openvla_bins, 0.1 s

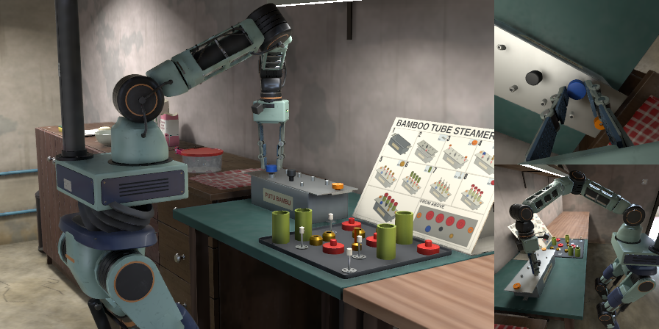R 73 -8 2154, 2 99 17, -96 -3 27, 34. Base. Camera 1283, -1 -98 -17

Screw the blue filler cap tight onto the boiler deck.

128 129 128 128 128 128 51 128 128 128
